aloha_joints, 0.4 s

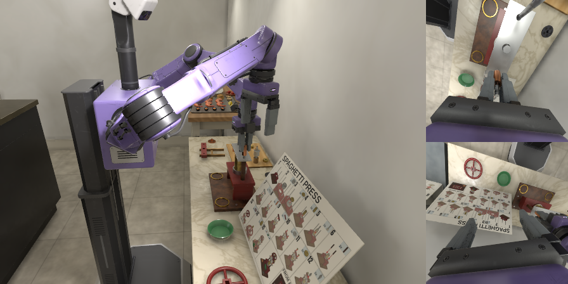R joints 148 59 61 99 -7 -137 65, 439 -312 412, 0 0 -100, -41 91 0, 94. L joints 128 -8 59 76 -17 -85 7, 464 -102 239, 1 0 -100, 99 15 1, 17. Torso joints 715. Base. Camera 229 -991 673, 12 90 -41, 99 -12 1
[2.235, -0.137, 1.022, 1.321, -0.302, -1.477, 0.124, 0.18, 2.580, 1.035, 1.058, 1.735, -0.131, -2.393, 1.139, 1.00, 0.715, 0.000, 0.000, 0.000]

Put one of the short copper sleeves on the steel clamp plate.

[2.211, -0.139, 1.018, 1.330, -0.335, -1.451, 0.127, 0.00, 2.580, 1.035, 1.058, 1.734, -0.131, -2.393, 1.139, 1.00, 0.715, 0.000, 0.000, 0.000]
